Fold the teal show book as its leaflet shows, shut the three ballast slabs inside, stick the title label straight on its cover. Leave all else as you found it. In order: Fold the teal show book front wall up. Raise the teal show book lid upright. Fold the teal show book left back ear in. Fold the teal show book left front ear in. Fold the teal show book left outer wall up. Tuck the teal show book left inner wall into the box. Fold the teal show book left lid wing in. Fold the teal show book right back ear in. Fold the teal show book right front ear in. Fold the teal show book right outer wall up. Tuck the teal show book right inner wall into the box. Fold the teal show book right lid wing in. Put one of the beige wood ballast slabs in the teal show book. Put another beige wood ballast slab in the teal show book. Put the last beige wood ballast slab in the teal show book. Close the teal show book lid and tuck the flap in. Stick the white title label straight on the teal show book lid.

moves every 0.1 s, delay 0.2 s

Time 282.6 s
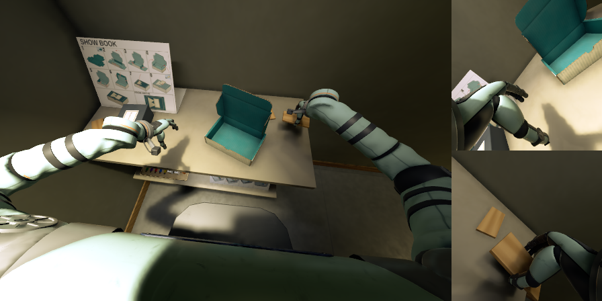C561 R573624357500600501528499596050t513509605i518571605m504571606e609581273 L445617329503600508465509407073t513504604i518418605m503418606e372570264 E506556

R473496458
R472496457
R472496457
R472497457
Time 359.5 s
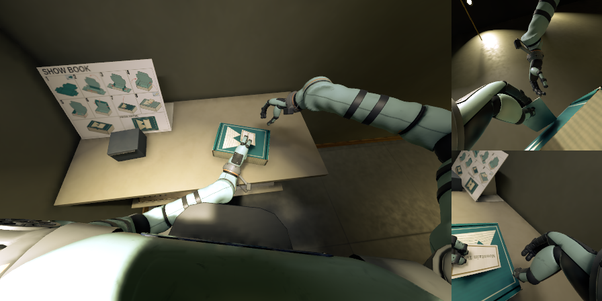C561 R537613348474595483458505591026t513520604i518558605m504558605e611557284 L519624327536544583483590460000t513462603i519454604m503453604e431620250 E506556

Lt503486494i500511495m501504498
L500500500
hold
L499499499
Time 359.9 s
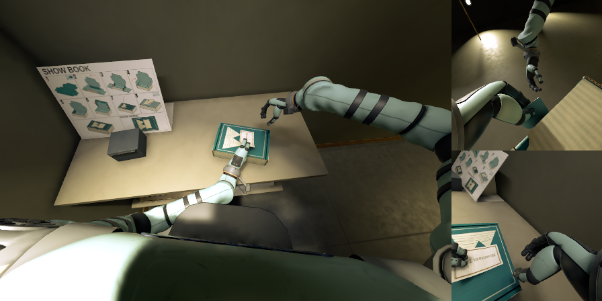C561 R537613348474595483458505591026t513520604i518558605m504558605e611557284 L519628327535544583482590460000t513463603i516455604m503454603e432620251 E506556

R497499498
R486505492 L499499499500501500500
R474512485 L499500500500502500500
R469515483 L499501501500503499500
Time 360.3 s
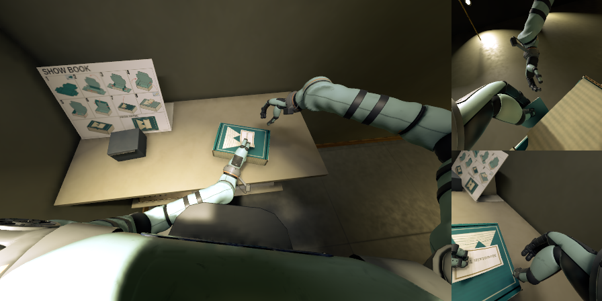C561 R537613347474595483458505591026t513520604i518558605m504558605e611557284 L519628327535544583482590460000t513462603i517455605m504454603e432620251 E506556

R470516483 L499501500500504499500
R477518486 L500500500500504500500
R486518491 L500500500500503500500
R494511495
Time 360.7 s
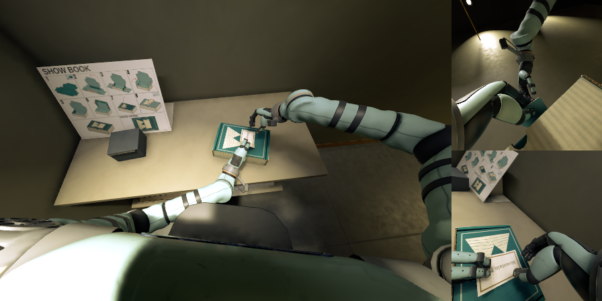C561 R525620341474595483458505591026t513520604i518558605m504558605e607563286 L519629327539544581481590460000t513462603i517455605m504454603e430619253 E506556

hold
R499499499
hold
R500500499
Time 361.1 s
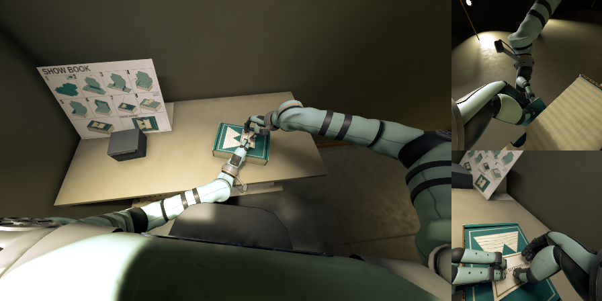C561 R522626339474595483458505591026t513520604i518558605m504558605e604568286 L519630328541544580480590461000t513462603i517455605m504454603e429619255 E506556

R500505499
R500510499
R500510499
R500509499
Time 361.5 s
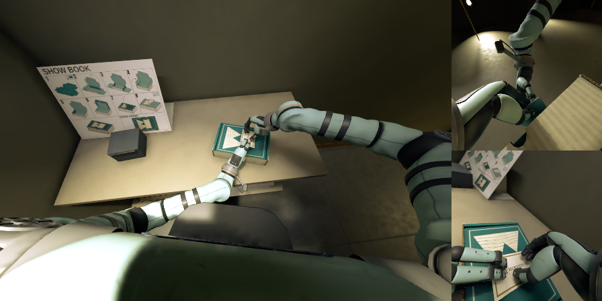C561 R522627339474595483458505591026t513520604i518558605m504558605e604569286 L519630328541544580480590461000t513462603i517455605m504454603e429619255 E506556

R500508499 Lt502486494i500512495m500503499
R500510499
Rt499501500m499503502
R501509498m499504503
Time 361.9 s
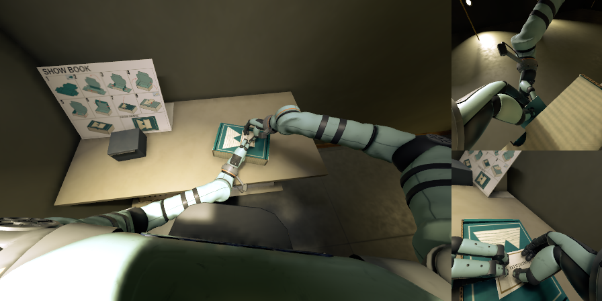C561 R522630339473595483458504591026t513519604i518558605m504556604e604571286 L519630328541544580480590461000t513463603i517455605m504455603e429619255 E506556

Rm499505504
Rt499503500m499506504 L500497499
Rt499504500m498507505 Lt502484493
Rm498508505
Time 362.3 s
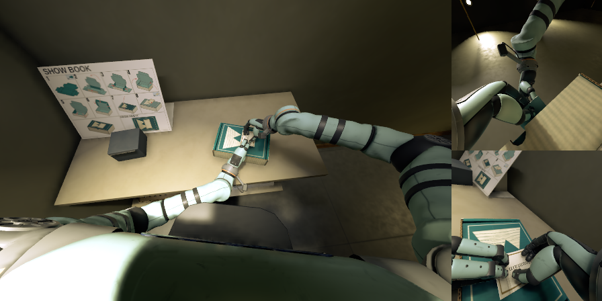C561 R521631340473595484458504591026t513518605i518558605m504555602e603571286 L519630328541544580480590461000t513464604i517455605m504455603e429619255 E506556

hold
Rt499504499m498509505
Rm498510506 Lt501488495i500509496m500501500
Rm498511506 L500495499t500496499i500503499
Rt499501500m498512507 L500493499t500501500i500499500m500499500
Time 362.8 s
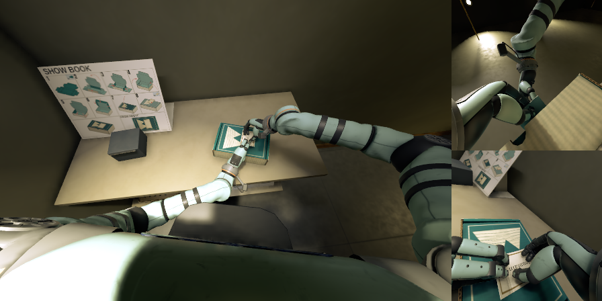C561 R521631340473595484458504591025t513519605i518558605m504555603e603571286 L519630328541544580480590461000t513463604i517455605m504455603e429619256 E506556

Rt500498500m498513507 L500492499t500501500i500498500m500498500
Rm498514507 L500493499t500500499i500497500m500497500
Rm498515506 Lt500499499i500497500m500497500
Rm497516506 Lt500502498i500494500m500494500
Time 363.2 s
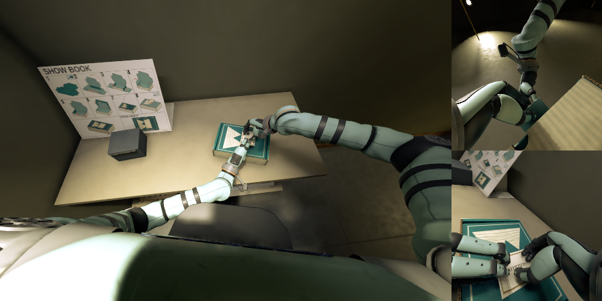C561 R521631340473595484458503591022t512522604i518558605m504555603e603571286 L519629328541544580480590461001t513469605i517454605m504455603e429619255 E506556

Rm497517506 Lt500504498i500494500m500494501
Rm497518506 Lt500505499i501495501
Rm497518506 Lt500504499m500497501
Rm497519506
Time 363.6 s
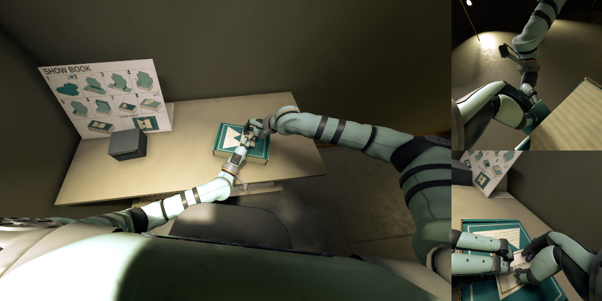C561 R521631340473595485458503591024t512520604i518558605m503555604e603571287 L519628329541544580480590461012t513474604i517449605m504449604e429619256 E506556

L499499499
Rm498520506 L499499497
L499499494t499498500m499499501
Rm498521506 L498498492
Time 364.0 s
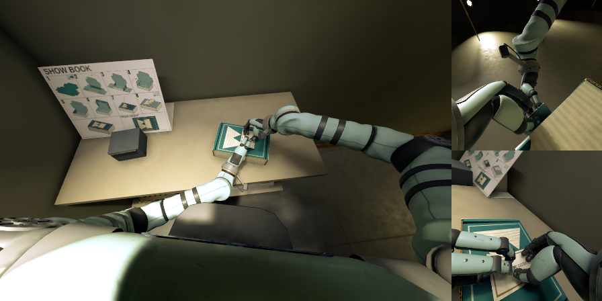C561 R521631340473595485458503591024t512520604i518558605m503556604e603571287 L519628328541544580480590461020t513479604i518446606m504446605e429619256 E506556

L498498490t500496500
Rm497522506 L497498488t500495500
Rm497523506 L497497485
L497497483t502495499
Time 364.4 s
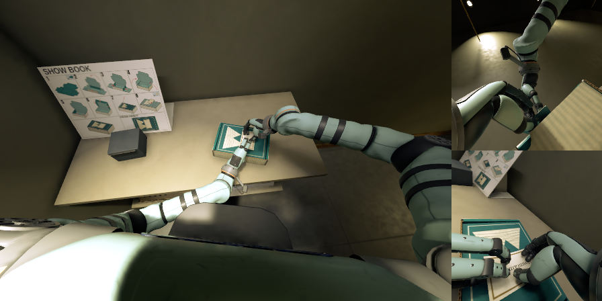C561 R521631340473595484458503591024t512520604i518558605m504555604e603571286 L519628326541544580480590461021t512480605i518446606m503445606e428619253 E506556

L496498482t503495499
Rm497521504 L496498482e492500490
L497499486t501500500
Rm497519504 L498500494
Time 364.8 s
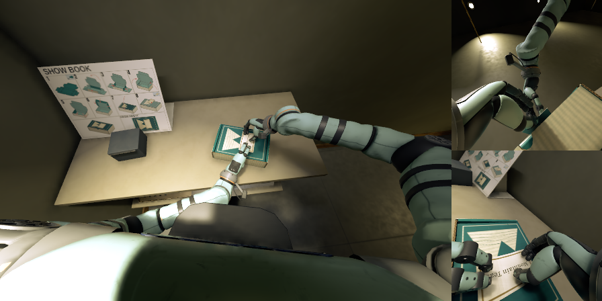C561 R522630340473595485458503591026t512520604i518558605m504559605e604571286 L518628320541544580480590461017t512475604i518446606m503445606e426620249 E506556

L500500500t500502500
hold
Rm497518504
hold
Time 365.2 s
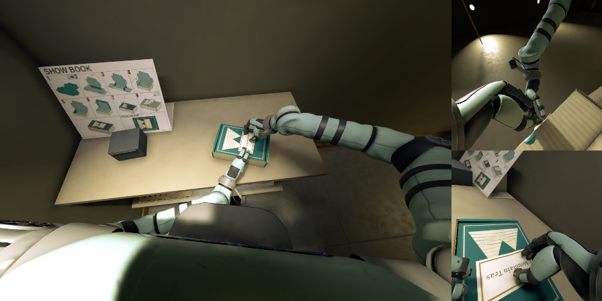C561 R522630340473595485458502591027t512520604i518558605m503560605e604571287 L517628316541544580480590461017t513475604i518446606m503445606e425620247 E506556

Rm497517504
Rm497517505 L500500502
Rm497516505 L500500503
L500500503
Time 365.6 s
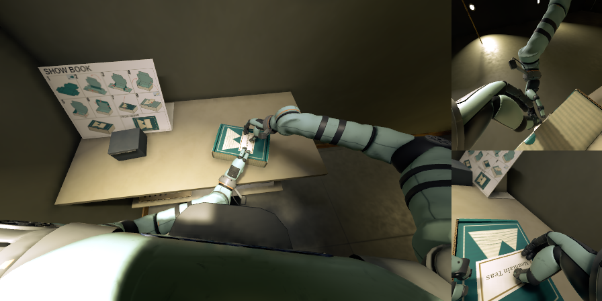C561 R522630340473595485458502591027t512520604i518558605m503560605e604571287 L517628316541544580480590461018t513476604i518446606m503445606e425620247 E506556

hold
hold
R501503499m498516505 L485484499500501500500t500501500i500498500m500499500
R501496499 L468470498500502500500t500502500i500497500m500498500
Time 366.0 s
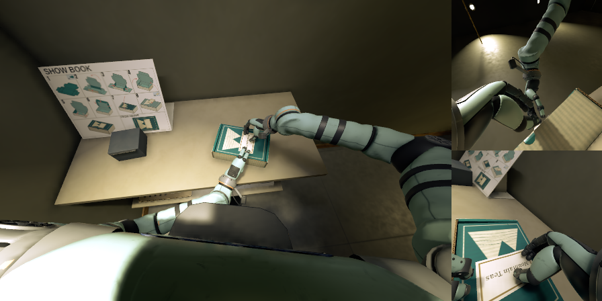C561 R522630340473595485458502591026t512520604i518558605m503559605e604571287 L517628317541544580480590461018t513476604i518446606m503445606e425620248 E506556

R500490500m498514504 L457472502500506500500t500508500i500492500m500492500
R499487498t501502500i500498500m500499500 L452478505501510500500t500513500i500487500m500487500
R496489489m501486496 L450480507501512500500t500517500i500484500m500486500
R494495479500501500500t501511497i500493498m502481494 L450482507501513500500t500518500i500482500m500484500
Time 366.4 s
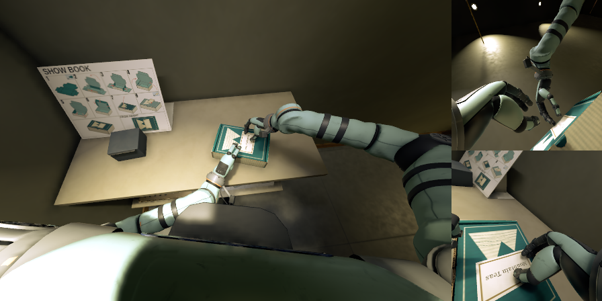C561 R522628339474595484458504591032t512520604i518558605m502572610e604569286 L505619316545544577478590462023t513479604i518443606m503443606e411616245 E506556

R494499475t500500501i501500500m501491497 L451483507500514499500t500517500i500484500m500484500
R495502477500501500500t501508499i500495499m501494498 L454484507500513499500e453440525
R497509485t500496501i500502501m500500501 L472490505501508500500i500495499
R499514494t500504499i499497500m500498500 L491496502
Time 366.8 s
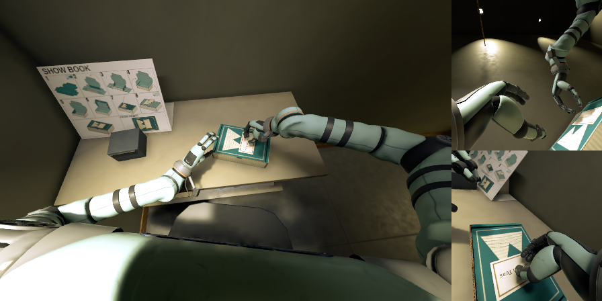C561 R520626332473595484459504591016t513526603i518554604m503556605e607570284 L484611318560544567471590467063t513499605i518422606m503424606e385596254 E506556

R501515498t499496501i500502501m500501500
R501512498
R501509498
Rm499503503
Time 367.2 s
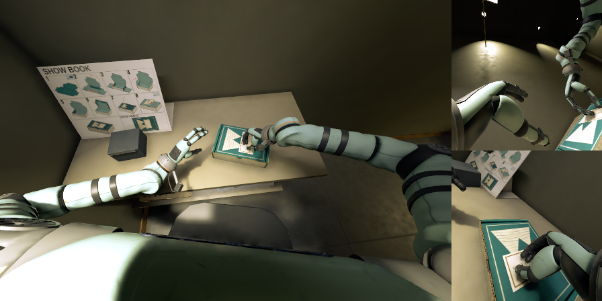C561 R519631328473595484459504591015t513527604i517553605m504554604e606574282 L477609319564544563468590470075t513505605i518417605m503418606e378586258 E506556

Rt500499500
Rm499505505
L501499500
Rm499507506
hold
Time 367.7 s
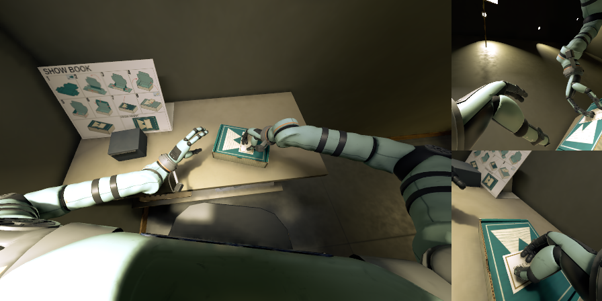C561 R519631329473595485459503591018t512523604i518555605m504552602e606575282 L477609320564544563469590470075t513505605i518417605m503417606e378586258 E506556

Rm499508506
R502507497m499509506
Rm498510506
Rm498510506 L502499499
Rm498511507 L502498498
Rm498512507
hold
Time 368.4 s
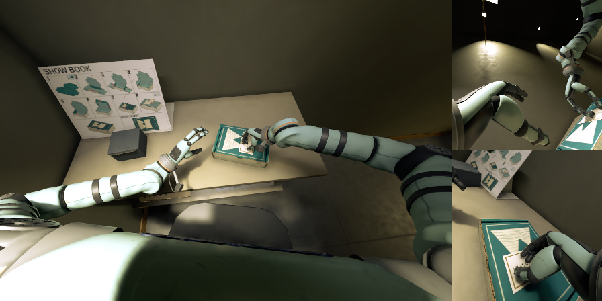C561 R519631329473595485459503591018t512523604i518555605m503553603e606575282 L477609320564544563469590470075t513505605i518417605m503417606e378586258 E506556

Rm499513506
Rm499514506
R502504498m499515506
R503493498e502491503
R509482498t500496500i500505500m498520504 L501499500
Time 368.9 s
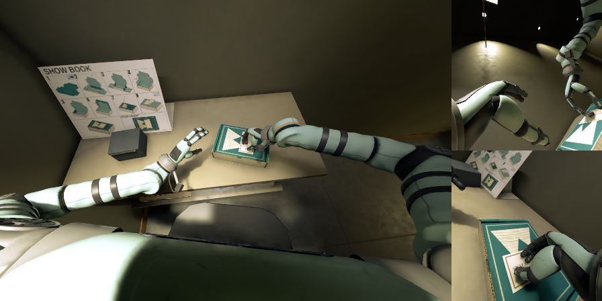C561 R519631329473595485459503591019t512523604i518555605m504553605e606575282 L477609320564544563469590470075t513505605i518417605m503417606e378586258 E506556

R522475497t500490500i500511500m499520500
R535472495t500485500i500515500m501510497
R542473495t500482500i500517500m501507496
R544474495t500481500i500518500m501506497
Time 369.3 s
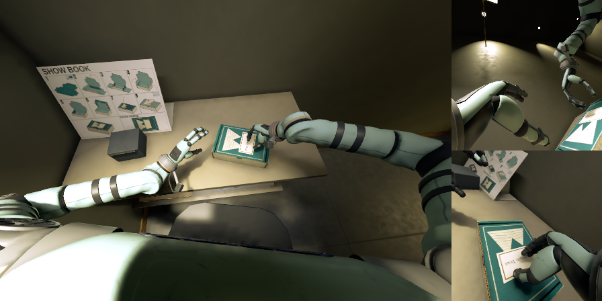C562 R526623327474595484460504591039t512517605i518562605m502575609e611568280 L477609319564544563469590470075t513505605i518417605m503417606e378586257 E506556

R544475496m501506498
R544476496
R544476496
R535480496m500501500
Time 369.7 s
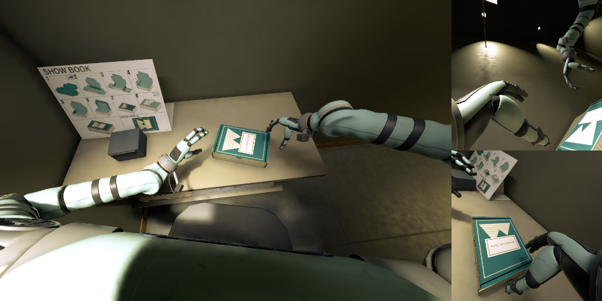C561 R545612326473595484460504591072t512497605i518582606m503582606e623554270 L477609319564544563468590470075t513505605i518417605m503417606e378586258 E506556

R517489498
R504496499
R500498500
hold
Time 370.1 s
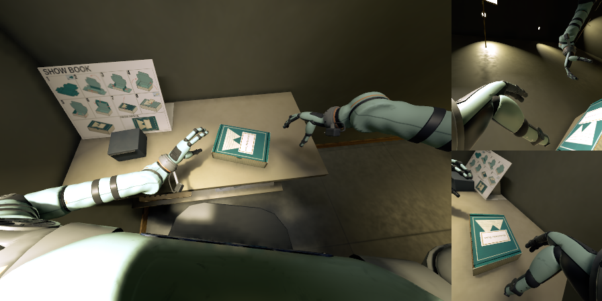C561 R557606325473595484460504591075t512496605i518582606m504583605e628544261 L477609319564544563468590470075t513505605i518417605m503417606e378586258 E506556

hold
hold
hold
hold
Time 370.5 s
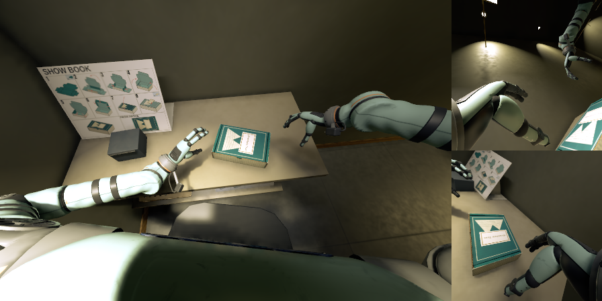C561 R557606325473595484460504591075t512496605i518582606m504583605e628544260 L477609319564544563468590470075t513505605i518417605m503417606e378586257 E506556

hold
hold
hold
hold
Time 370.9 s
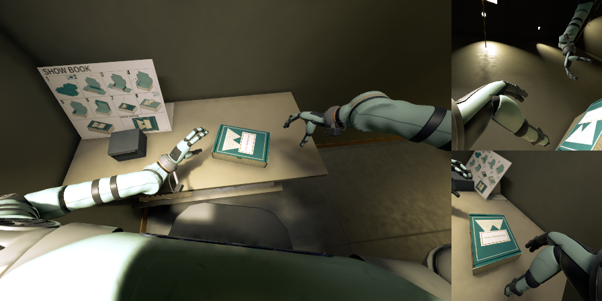C561 R557606325473595484460504591075t512496605i518582606m504583605e628544260 L477609319564544563468590470075t513505605i518417605m503417606e378586257 E506556

hold
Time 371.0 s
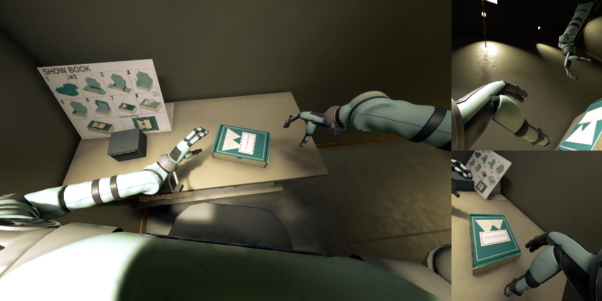C561 R557606325473595484460504591075t512496605i518582606m504583605e628544260 L477609319564544563468590470075t513505605i518417605m503417606e378586257 E506556

hold
R500499499
done
